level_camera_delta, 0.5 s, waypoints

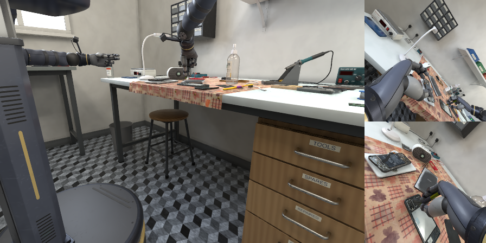R 19 38 957, 2 99 16, 16 -16 98, 3, tips 15 39 124, 24 58 126, 6 56 125, -10 43 56, -22 42 51. L -383 -48 1109, 97 0 -24, -24 0 -97, 35, tips 15 -22 124, 24 -72 125, 6 -72 125, -10 -40 66, -22 -39 59. Base. Camera 856, 0 29 96, 100 0 0

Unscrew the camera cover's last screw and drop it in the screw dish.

R501504500499488501497t502515494i498490496m500495498r500499500l500500500 L501500501500500500499t500500500i500500500m500500500r500500500l500500499 B500500500
